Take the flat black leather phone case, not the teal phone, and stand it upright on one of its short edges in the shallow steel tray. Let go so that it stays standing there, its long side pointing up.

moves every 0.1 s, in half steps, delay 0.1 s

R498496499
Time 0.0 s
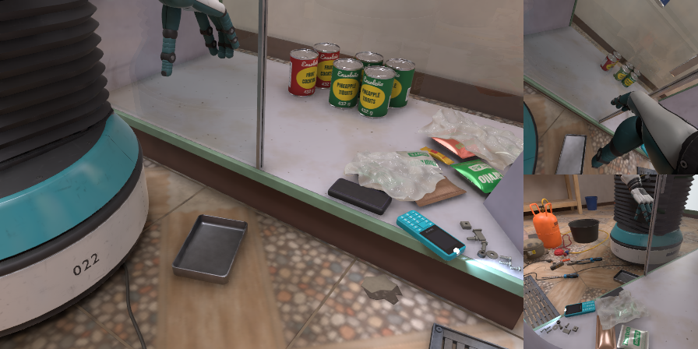C534 R474562425500600500560500580096t515488623i521606624m504606625r487607622l472604602e428475343

Rm500498500
Ri498500500m500481499r500489501l500498501
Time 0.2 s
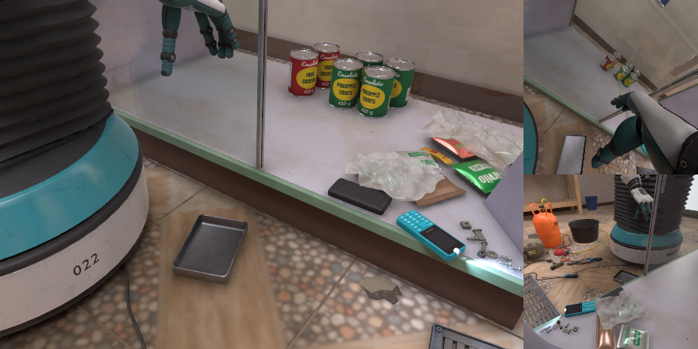C534 R474562425500600500560500580096t515488623i521606624m504604625r487606622l472604602e429475343

R499498502i496500500m500456485r500458494l502476507
Ri495500500m502446462r502437467l506446496
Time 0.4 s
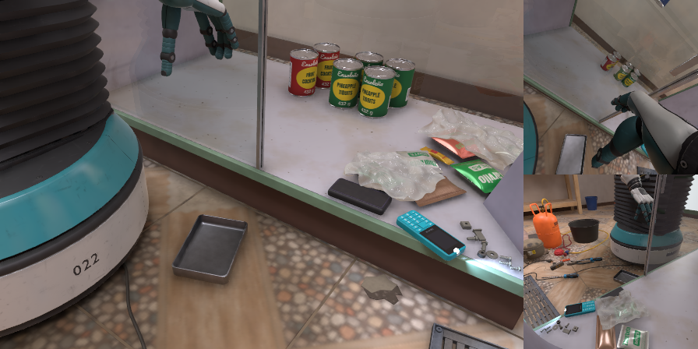C534 R474562425500600500560500580085t515488623i518605624m504570616r487575619l473587608e429475343

Rm502461457r503451448l507440468
Ri498500500m502484471l505464455
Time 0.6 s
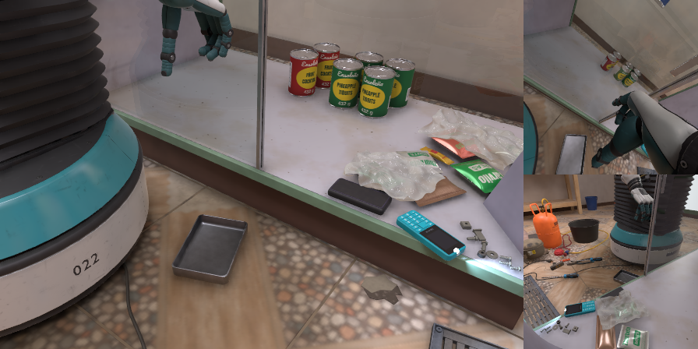C534 R474562425500600500560500580073t515488623i516604624m506547590r489542589l477548596e429475343

Rl501490466
Rm500499494l500501485
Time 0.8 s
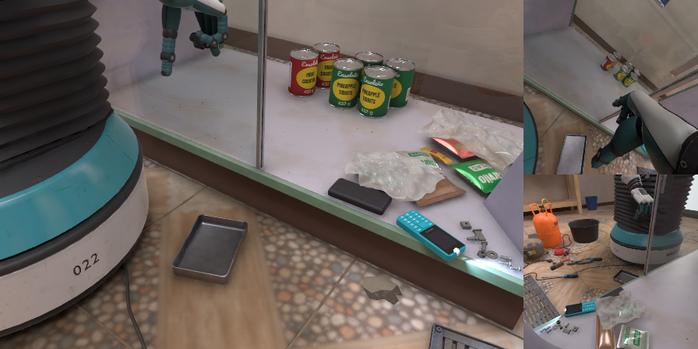C534 R474562426500600500560500580071t515488623i515605624m506544579r490539571l479538564e429475343

Rm500500495r500500498
R498502499r500501496l500501497
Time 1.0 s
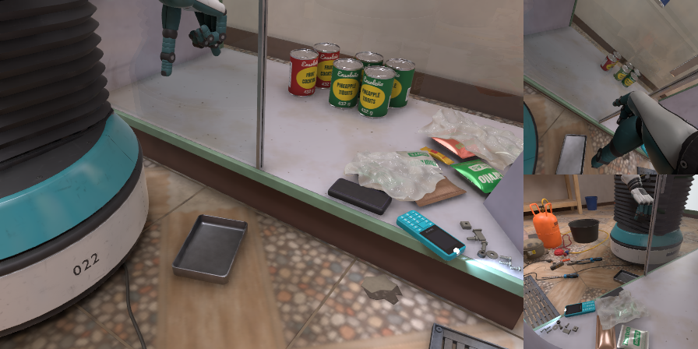C534 R474562425500600500560500580072t515488623i515606624m506543576r490539570l479539561e429475343

R496510498r500501496e507506499
R498514499r500500498e514506499
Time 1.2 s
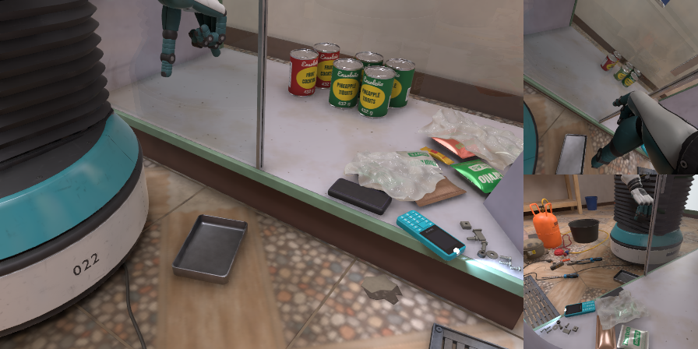C534 R473564425500600500560500580072t515488623i515606624m506544574r490540567l478539560e428476343

R499506502r500500499e517504498
hold
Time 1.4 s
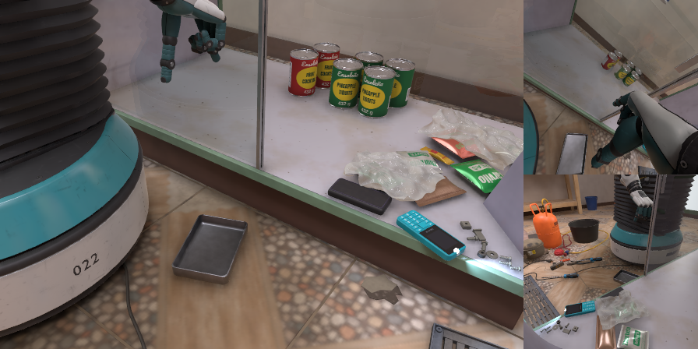C534 R474564425500600500560500580072t515488623i515606624m506544574r490540566l478539559e430476343

hold
hold
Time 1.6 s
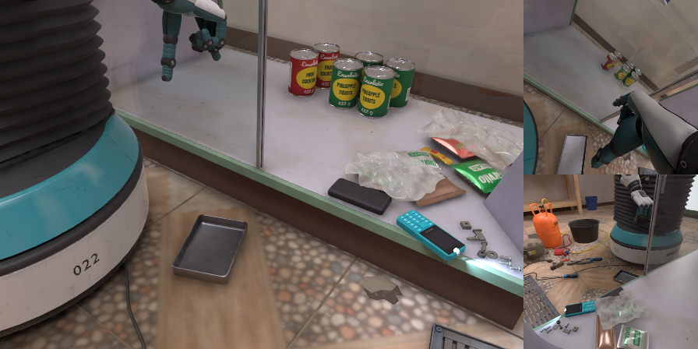C534 R474564426500600500560500580072t515488623i515606624m506544574r490540566l478539559e430476343

R500498500
R500500500t500504501i500496501
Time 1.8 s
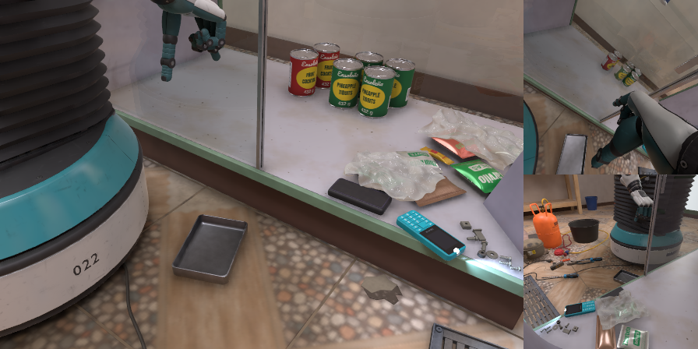C534 R474564425500600500560500580072t515488623i515606624m506544574r490540566l478539559e430476343

R502512492497500501500t500512502i500489502
R503528481495500504500t500512501i500486501
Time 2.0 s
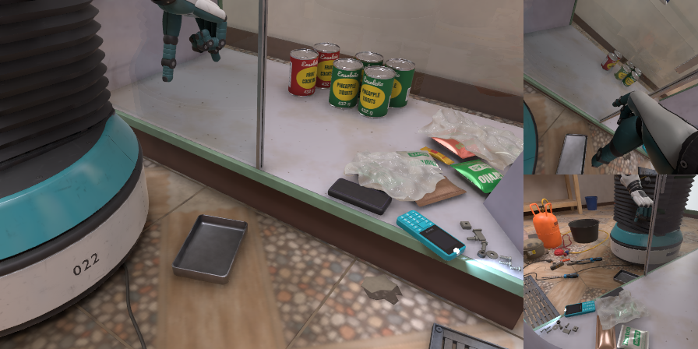C534 R474565425499600499560501580063t515493624i515600625m506544574r490540566l478539559e430477343

R510550465492498507500t500512500i500487500
R517568452491498509500t500502500i500497500
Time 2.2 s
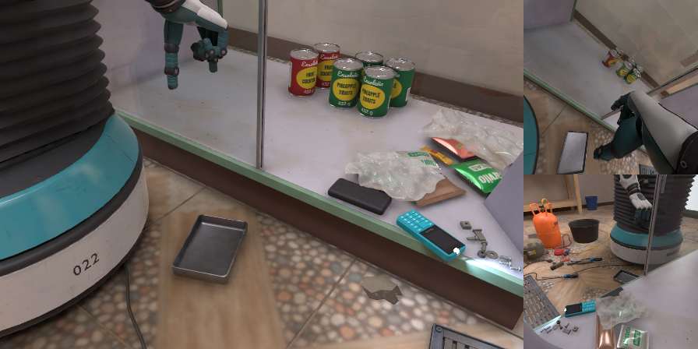C534 R475570422497600497559504580050t515501625i515590625m506544574r490540566l478539559e431478344

R527578446489500508500t500518500i500483500m500500498r500501498l501500499
R534576446489500508500t500505500i500495500m501500500r500501500l501500500
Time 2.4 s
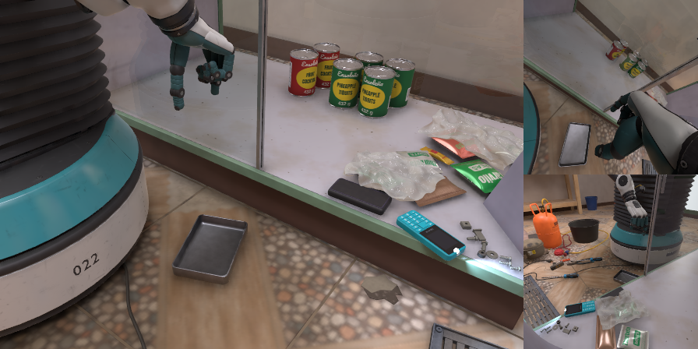C534 R478581414493599492559511580037t515510625i515581626m506544573r490541565l479539559e433480345

R544572449489500503500t501517499i501484499m500500498r500500498l500500499
R555568455491500500500t500494500i500508500m500500501r500500501l500500501
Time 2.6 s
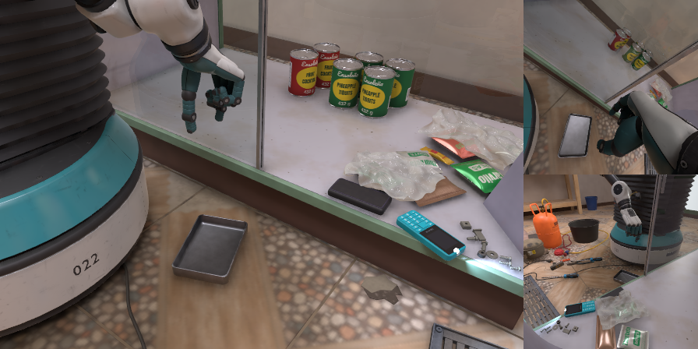C534 R482587410492599489559514580033t516513625i516579626m507544573r490541565l479539559e436483347

R564562467493500496500
R574558477495500493500t499491500r500500501
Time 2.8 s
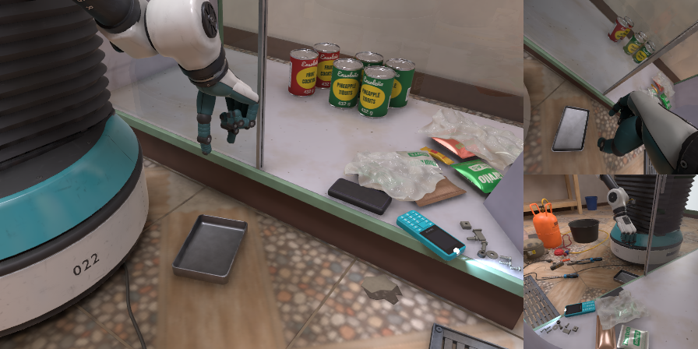C534 R491595406493599486559515580042t515508625i515586626m506544574r490541566l479539560e439488350

R583552491496500491500
R587546504498498487500
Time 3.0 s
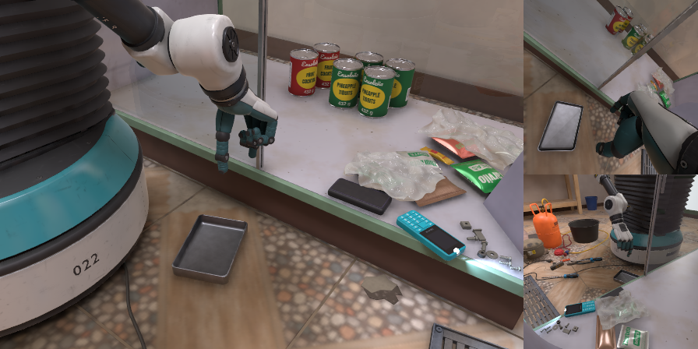C534 R497600405495599486559514579044t515507625i515587626m506544574r490540566l479539560e442493354

R589536517499496486500
R588530526499496486500
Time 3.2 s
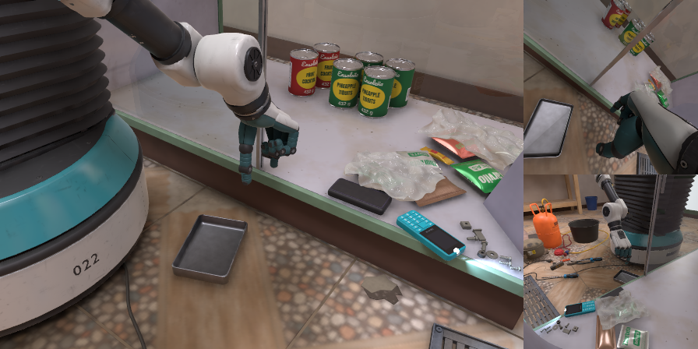C534 R507604407500599485559512580044t515506625i515587626m506544574r490540566l479539560e445499360

R590522536501496485500
R588518544502496483500
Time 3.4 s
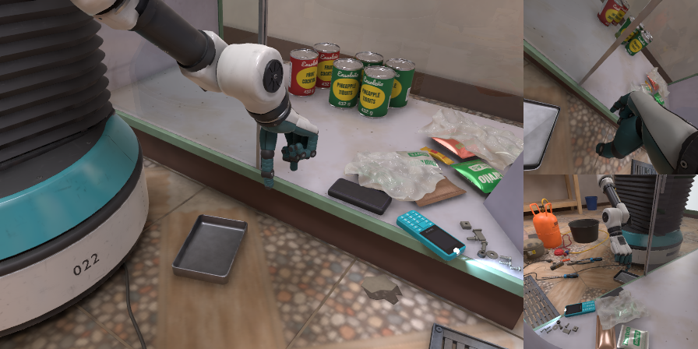C534 R519608412507599486558507581044t515506625i515587626m506544574r490540566l479539560e449504367

R582512550501496485500
R578508552503496486500
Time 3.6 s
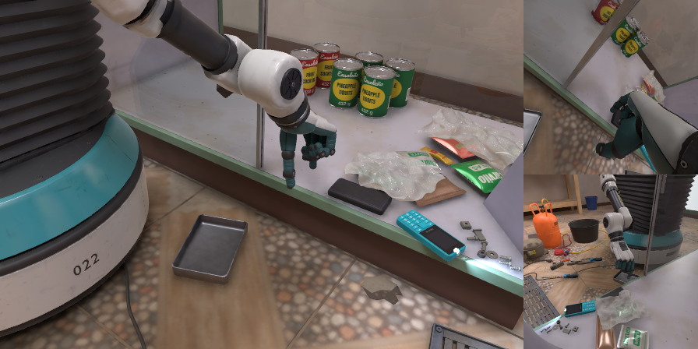C534 R525609416511599487557505582044t515506625i515587626m506544574r490540566l479539560e453508374

R560502544502498488500
R540498531502498492500
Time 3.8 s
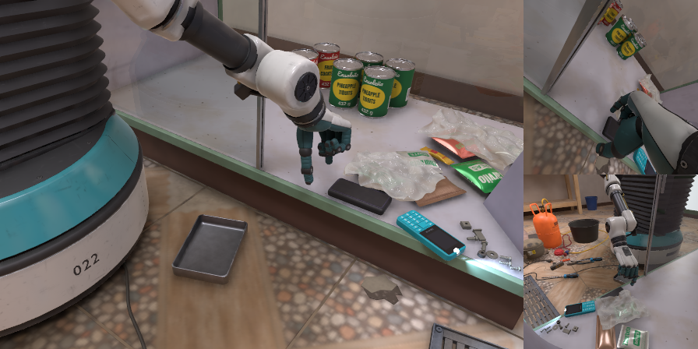C534 R532610421515598488556501583044t515506625i515587626m506544574r490540566l479539560e456511380

R519496515
hold
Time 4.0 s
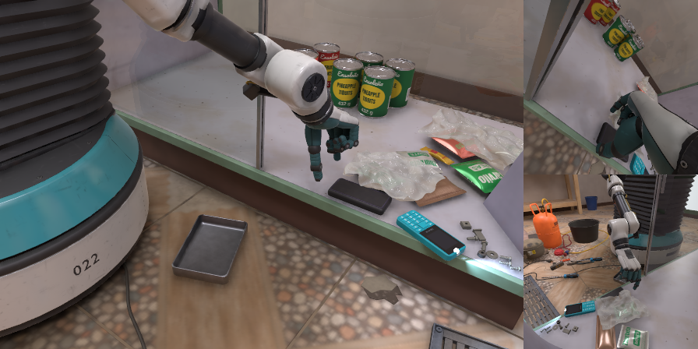C534 R535610423516598489556500583044t515506625i515587626m506544574r490540566l479539560e458512382

hold
hold
hold
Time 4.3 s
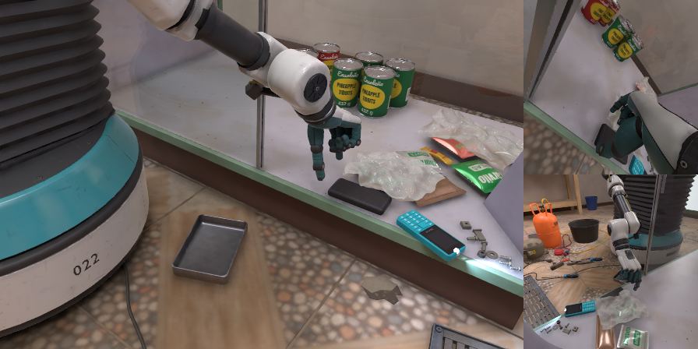C534 R535610423516598489556500583044t515506625i515587626m506544574r490540566l479539560e458512382

R497494501
R497490501
hold
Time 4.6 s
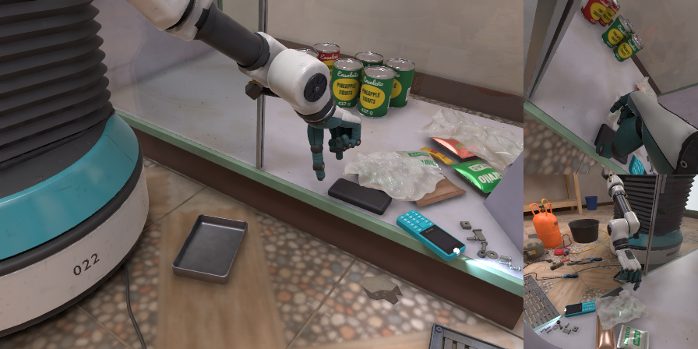C534 R535610423516598489556500583044t515506625i515587626m506544574r490540566l479539560e458512382

hold
hold
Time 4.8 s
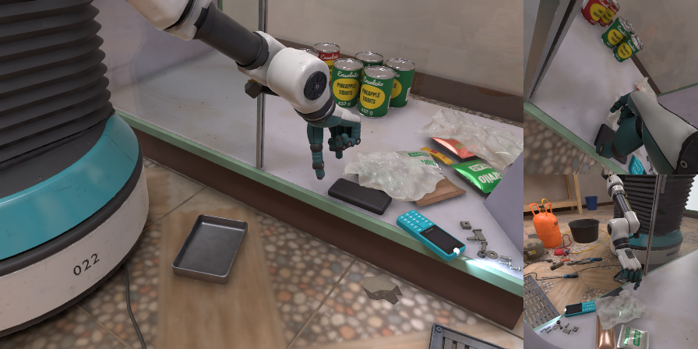C534 R535609423516598489556500583044t515506625i515587626m506544574r490540566l479539560e458511382

R502508496
R506522494
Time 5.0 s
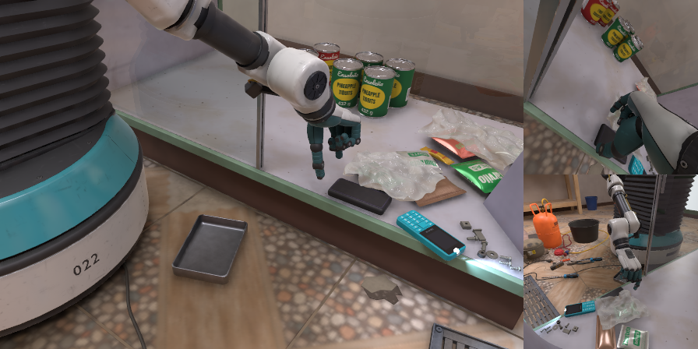C534 R535610423516598489556500583044t515506625i515587626m506544574r490540566l479539560e458512383

R506536494502502501500
R505538496
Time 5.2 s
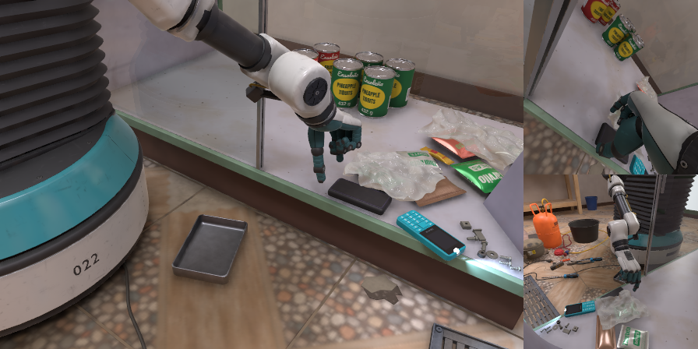C534 R536614422516598489556500583044t515506625i515587626m506544574r490540566l479539560e460513386

R501530498501500503500
R500518500501500503500
